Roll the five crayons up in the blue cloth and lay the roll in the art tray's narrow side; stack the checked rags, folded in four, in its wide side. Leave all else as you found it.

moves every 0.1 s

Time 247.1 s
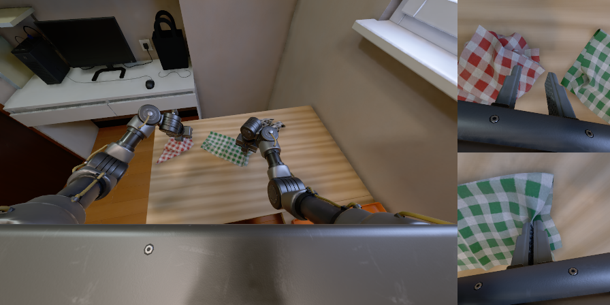C558 R524679361497600502590503456002e549626290 L443664379502591540600501493033e402609303 E500558

R507510496
R505507497500500500510
R503504499499500500506
hold
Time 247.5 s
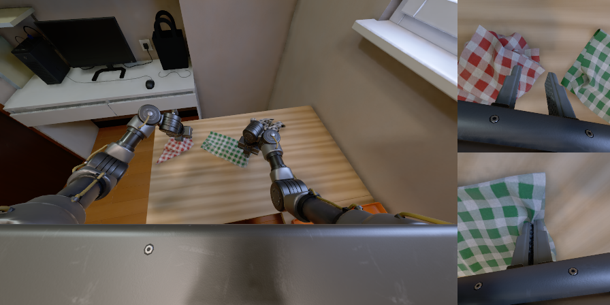C558 R526682360497600502590503456007e551627289 L443663379502591540600501493033e402609303 E500558

hold
R500500500500500500507
hold
R500499500
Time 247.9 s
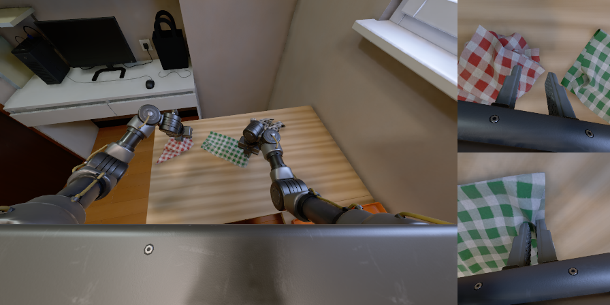C558 R526682360497600501590503456014e551626290 L443664379502591540600501493033e402609303 E500558

hold
R500499500500500500505
R499497500
R499495500500500500505
